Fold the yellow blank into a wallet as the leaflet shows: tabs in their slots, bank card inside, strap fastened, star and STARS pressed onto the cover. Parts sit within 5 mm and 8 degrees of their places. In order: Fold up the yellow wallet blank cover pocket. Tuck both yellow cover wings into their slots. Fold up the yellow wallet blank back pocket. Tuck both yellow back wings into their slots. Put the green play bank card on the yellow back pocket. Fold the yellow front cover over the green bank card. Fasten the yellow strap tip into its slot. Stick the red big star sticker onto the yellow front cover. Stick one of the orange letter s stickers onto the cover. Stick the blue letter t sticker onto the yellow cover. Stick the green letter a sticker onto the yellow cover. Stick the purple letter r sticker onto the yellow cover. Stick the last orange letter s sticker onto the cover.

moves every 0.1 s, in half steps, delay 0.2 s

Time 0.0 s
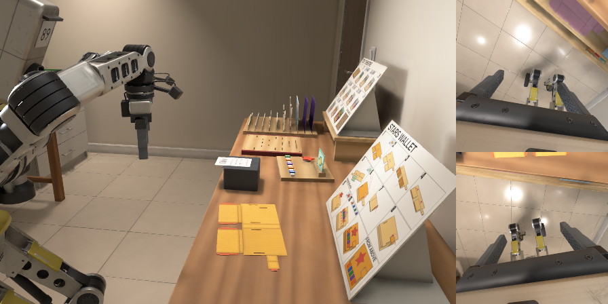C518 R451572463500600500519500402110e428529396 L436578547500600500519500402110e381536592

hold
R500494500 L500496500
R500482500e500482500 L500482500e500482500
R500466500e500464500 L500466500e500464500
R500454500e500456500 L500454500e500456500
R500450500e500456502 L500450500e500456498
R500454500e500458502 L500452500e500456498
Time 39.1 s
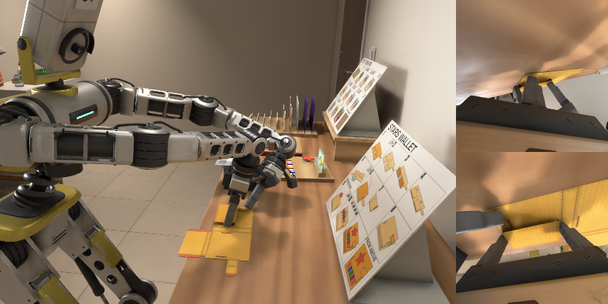C518 R504623476475597503489500401110e462559432 L517621485446566448523452415000e484564541

R497454494500502498484 L500488498
R485462486498500490500 L500480498502500500500
R474482476499500484500 L500476500
R468494469499500482500 L500478500
R466496469499500480500 L500478500500500500540
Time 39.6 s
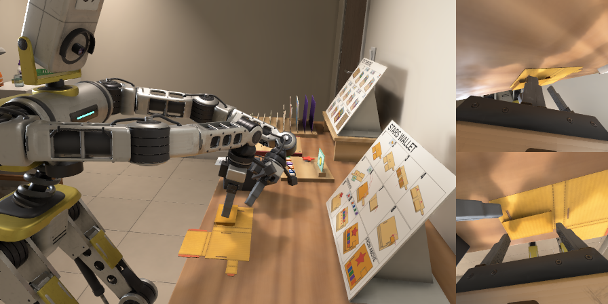C518 R501615473481598502489500401094e463553419 L517618485446567448523453415000e484562543

R459498464498500476500 L492484487504502497540
R449502452495500472500 L480494467511506492540
R442504445494500466500 L471500448518510489530
R433504438496500462500 L457500426526514485500
R424504434495498458500 L445500406533518480500e511454435
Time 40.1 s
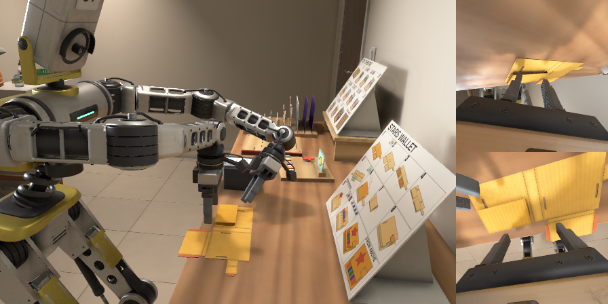C518 R489615462507600499489499401094e460545397 L514614478448573456517459411060e484557542

R421502432495498456500 L442500396535518478500
R428504437495500460500 L442498396535518478500
R451520460498500474500 L442500398535518478500
R477532482500500488500 L447500406533518480500
R493526495 L465518437522512486500
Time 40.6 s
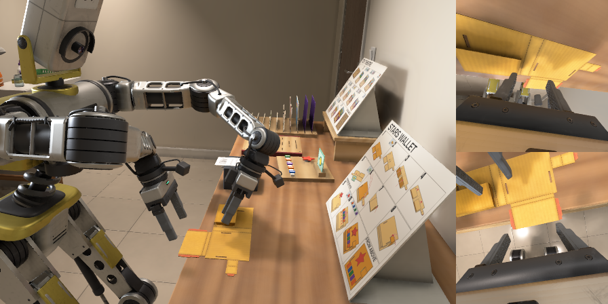C518 R471617446542591495489500401094e452541381 L498614451460591491495489401060e485547517

L482532469509506492500
R500502502 L494526491502502498500
L500510498
hold
hold
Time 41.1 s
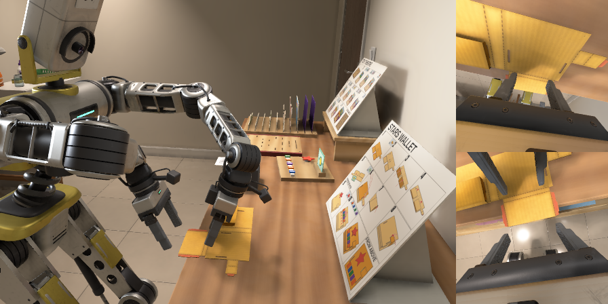C518 R470620445543590495489500401094e453543381 L493619442466594504489500401060e482548503

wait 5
R498500500
hold
hold
hold
R504520497499500496500 L500514498499500482500e501480506
R508540497499500492500 L500528498497498468500
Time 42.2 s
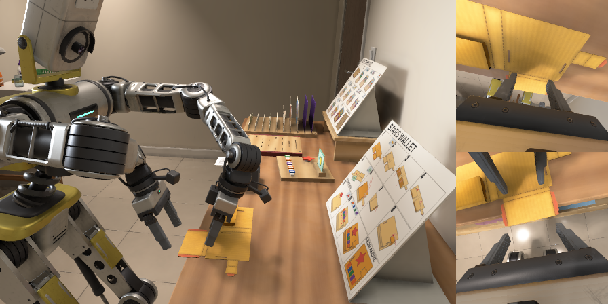C518 R470620445543590495489500401094e453543381 L493619442466594503489500401060e482548503

R508544499498500490500 L498528500498498478500
R510536498498498488500 L498522502499500492500
R518514497499498484500 L500518500
R528492497498500476500
R526476498497500472500
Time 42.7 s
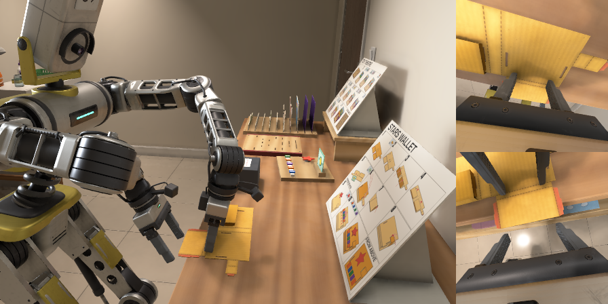C518 R473629444553585494490500401094e454551383 L493623442482598502490500401060e483544506

R518470497498500474500
R514466498498500478500
R514466498499500480500
R518468497497500480500
R522470498497500482500
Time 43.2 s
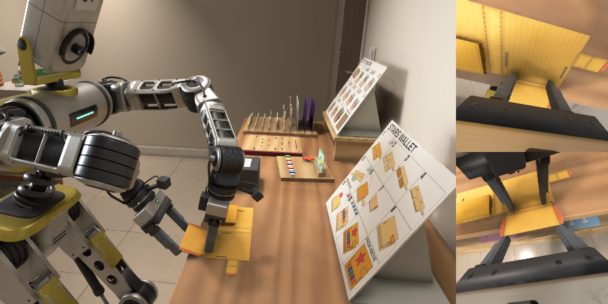C518 R478621444571571493490500401094e455550385 L493623442481598502490500401060e483544505

R526472498499500482500
R530478497499500482500
R534484494497500482500
R534490496497500482500
R532494497499500484500e506490511
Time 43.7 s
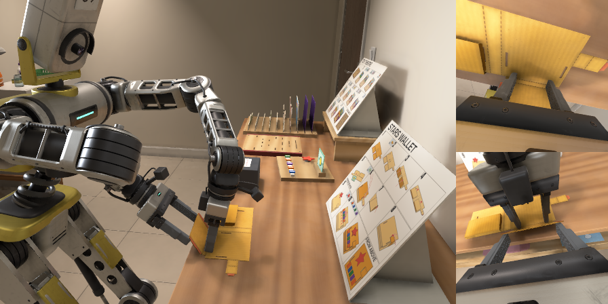C518 R485614443582557491489500401094e456548387 L493623442481598502490500401060e483544505

R530500497500500490500e504488513 L498518500500500502500
R524500496 L498516500502500510500
R518502497 L498516500501500520500
R516500497500500500500 L498516500502500524500
R512502498500500500516 L498516500502500524500
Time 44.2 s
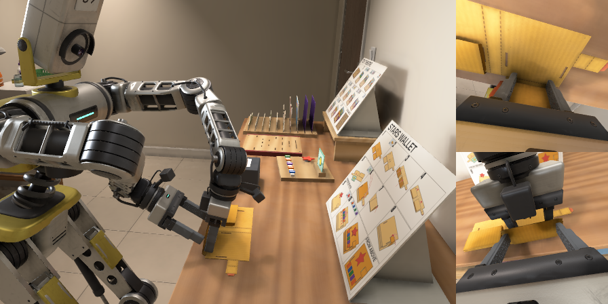C518 R491613442586550491489500401094e457546388 L493623442475597503490500401060e482547505

R510502498
R508502499 L496516501501500506500
R508502499
R510504498
R512504498
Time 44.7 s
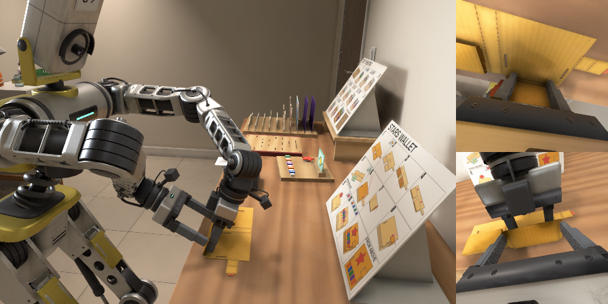C518 R493613442586550491489500401110e456545388 L493622442465593504490500401060e482551502

R514506498
R514506498
hold
hold
hold
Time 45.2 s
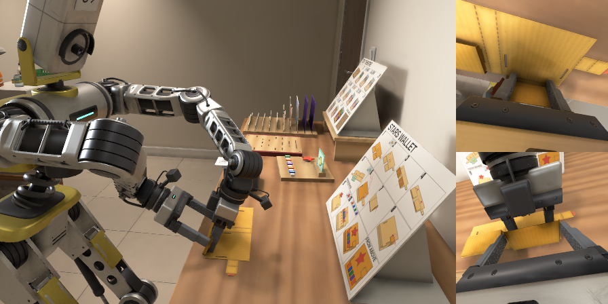C518 R494614442586550491489500401110e456546388 L493622442464593504490500401060e482551502

hold
hold
hold
hold
R502502498500500500497
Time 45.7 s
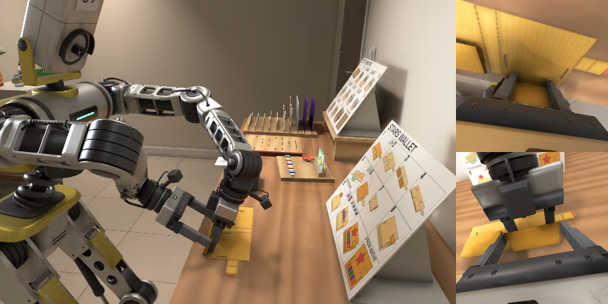C518 R495614442586550491490500401110e456546388 L493622442465593504490500401060e482551502

R500502498500500500496
hold
R500502500500500500497
hold
hold
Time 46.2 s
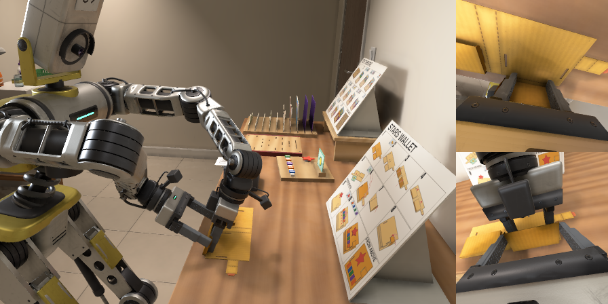C518 R495614442586550491490500401105e456546388 L493622442465594504490500401060e482551502

hold
hold
hold
L502506500
L510494498500500502460
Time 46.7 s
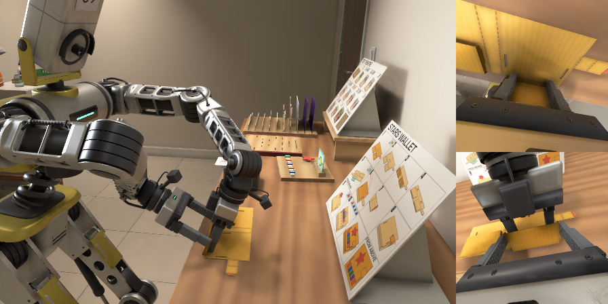C518 R495614442586550491490500401105e456546388 L493622442465594504490500401060e482551502

L536482498498500502460
L557476498491496506460
L557484511472486515480
L549494526456474526500
L548500534448470529500
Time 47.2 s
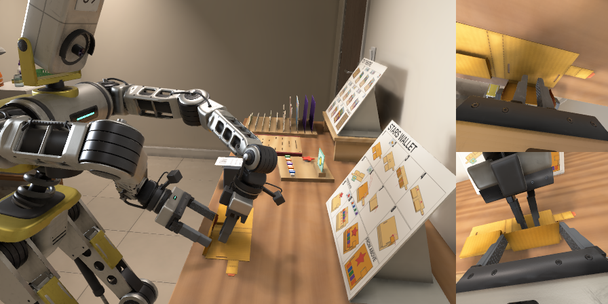C518 R495614442586550491489500401105e456546388 L503619442459591493495490401000e482553502

R500500500 L546500531448472529500
L534504523459478523500
L523512516474484515500
L511520506487492506500
L502524502
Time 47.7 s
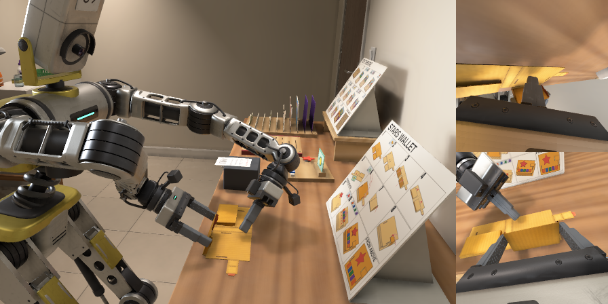C518 R495614442586550491489500401105e456546388 L513619450447569450523455414000e484565517

L498518498
hold
hold
hold
hold
hold
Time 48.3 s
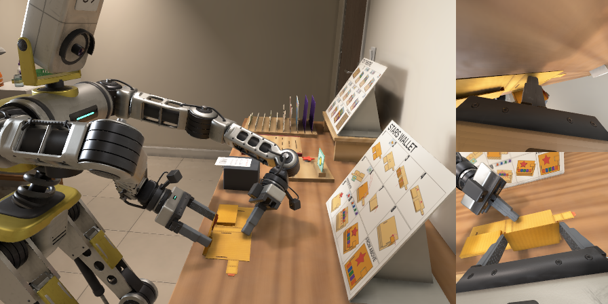C518 R495614442586550491489500401105e456546388 L514621450447567447524452416000e484567516

hold
R506504499501500516500
R512506498501500532500
R514506498504500538500
R512506498504500538500
R512506498504500536500
R512508498504502536500
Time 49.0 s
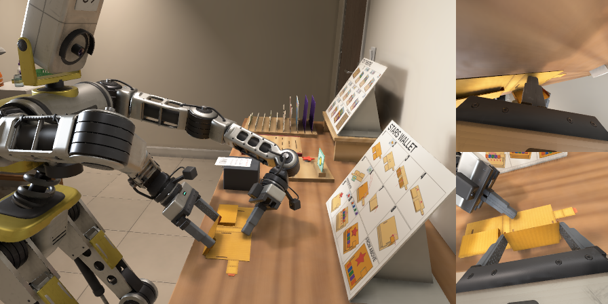C518 R497615442570571492490500401105e453539384 L514621450447567447524452416000e484567516

R512508498504502536500
R514508498504500536500
R514510498504500536500
R512510498504502536500
R512512500504502536500
